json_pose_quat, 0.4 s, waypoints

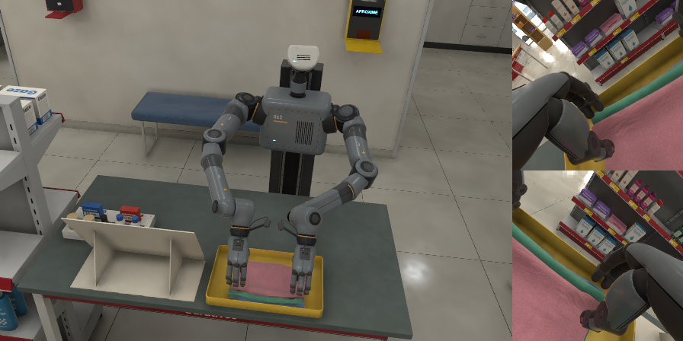R 779 -88 69, 6 1 -100, 100 6 6, 44, tips 17 16 123, 26 77 124, 6 77 125, -15 77 121. L 772 95 66, 5 -1 -100, -100 -6 -5, 44, tips 17 -17 123, 26 -77 124, 6 -77 124, -15 -77 121. Base. Camera 1846 94 1200, -83 -12 -55, -17 98 4
{"right": {"position": [0.779, -0.088, 0.069], "rotation": [0.018, 0.684, 0.729, 0.021], "gripper": 0.044, "thumb": [0.017, 0.016, 0.123], "index": [0.026, 0.077, 0.124], "middle": [0.006, 0.077, 0.125], "ring": [-0.015, 0.077, 0.121]}, "left": {"position": [0.772, 0.095, 0.066], "rotation": [0.012, -0.727, 0.686, -0.021], "gripper": 0.044, "thumb": [0.017, -0.017, 0.123], "index": [0.026, -0.077, 0.124], "middle": [0.006, -0.077, 0.124], "ring": [-0.015, -0.077, 0.121]}, "base": [0.000, 0.000, 0.000]}

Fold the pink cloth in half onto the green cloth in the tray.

{"right": {"position": [0.765, -0.089, 0.111], "gripper": 0.090, "thumb": [0.017, -0.009, 0.123], "index": [0.029, 0.100, 0.125], "middle": [0.006, 0.102, 0.124], "ring": [-0.017, 0.100, 0.121]}, "left": {"position": [0.758, 0.099, 0.108], "gripper": 0.089, "thumb": [0.017, 0.009, 0.123], "index": [0.029, -0.100, 0.124], "middle": [0.006, -0.102, 0.125], "ring": [-0.017, -0.101, 0.121]}}
